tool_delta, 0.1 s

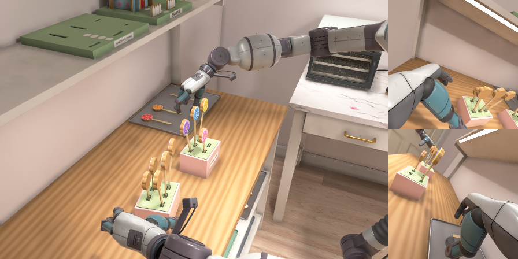R -13 709 1274, -28 95 -13, -68 -30 -67, 38, tips 23 18 143, 22 97 144, 9 54 93. L -92 624 604, 11 57 81, 99 0 -13, 119, tips 21 14 152, 30 -130 154, 6 -130 154. Base. Camera 786, 2 53 85, 100 -3 0

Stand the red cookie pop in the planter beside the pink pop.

R445521516513509518499t500500500i500500501m500500499 L499500500500500500500t500500500i500500500m500500500
